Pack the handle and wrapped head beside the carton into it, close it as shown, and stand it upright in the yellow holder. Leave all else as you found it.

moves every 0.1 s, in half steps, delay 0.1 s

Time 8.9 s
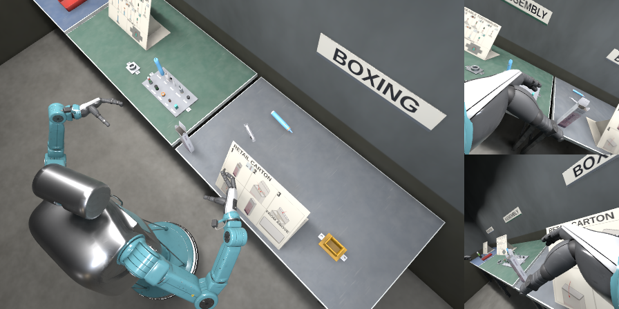C566 R456786346428530563561484578096t515488623i521606624m504606625e443819247 L342779430585542468469489405096t515512623i521394624m504394625e262813388

hold
R496500506t500506501i500494501m500494500 L508502503502502504500t500494501i500506501m500506500
R491498518498502501500t500511501i500489501m500488500 L520504508506502508500t500489501i500511501m500512500
R484496536t500511501i500488501m500488500 L537506518512506516500t500489501i500512501m500512500
R475494554496504502500t500512500i500488500m500488500 L557508526519510526500t500488500i500512500m500512500
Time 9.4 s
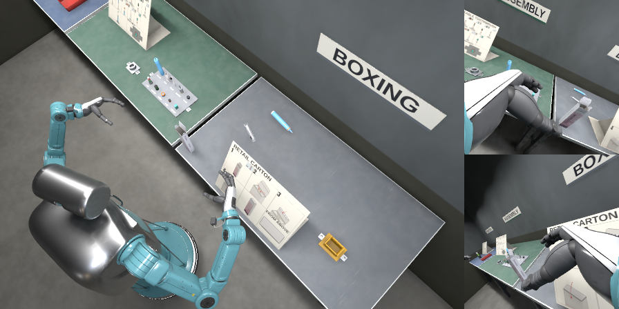C566 R454786350429531563562485577083t515498624i521595626m504596625e445818249 L346780432581549467467491406083t515502624i521405626m504404625e261809392

R470494563496504502500t500512500i500489500m500488500 L567510530522510532500t500488500i500511500m500512500
R470496563496506502500t500512500i500489500m500488500 L569512529522510532500t500488500i500511500m500512500
R468500564497506504500t500504500i500499500m500499500 L570512531522510532500t500488500i500511500m500512500e541438567
R466506567497506504500t500508500i500496500m500498500 L572512535524510533500t500496500i500502500m500501500e573462565
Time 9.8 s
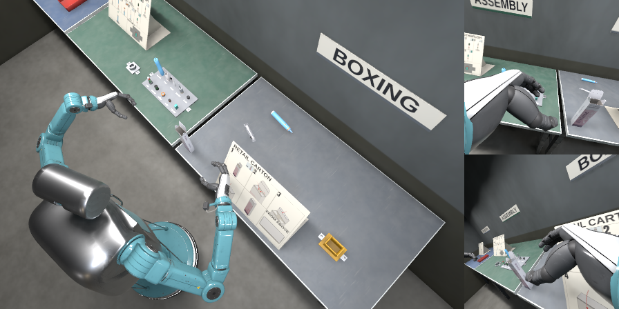C566 R448785363430531564564488576058t515510624i521583626m504584625e449817257 L360784438563572471461497408055t515488624i521419626m504418625e265793407

R462516573495506503500t500503500m500497500 L582514538528512535500i500501500m500501500e603480564
R457528578495506503500t500503500m500497500 L594518539530512541500t500498500i500502500m500503500
R454542584495508504500t500508499i500493499m500495499 L603518540532514544500t500496500i500505500m500504500
R448552587494508505500t500501500i500499500m500499500 L606518541533516546500t500498500i500502500m500502500
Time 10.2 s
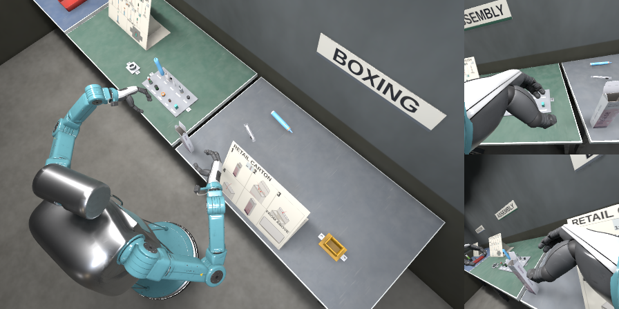C566 R439791380432532566568492573051t515515624i521580625m504582625e447822272 L378788447536592483452503412049t515485624i521422626m504422625e291788419

R446562583493508503500t500499500m500499500 L605518539533516546500t500497500i500502500m500501500
R447572580495508503500 L602520538535516545500t500499500i500500499
R450578572495506503500 L596520534533514542500
R452578567495506503500 L588520531529514537500i500499500
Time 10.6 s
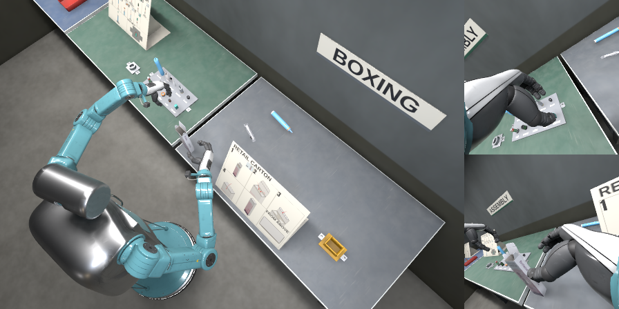C566 R429804396434533568571497570051t515514624i521580626m504581625e439828283 L396793456507600501442505419045t515483624i521423625m504422625e312781422

R461564554495506503500t500499500 L571516524524512531500
R474542534 L548510517517508521500
R486524518498502501500 L526504508510504511500
hold
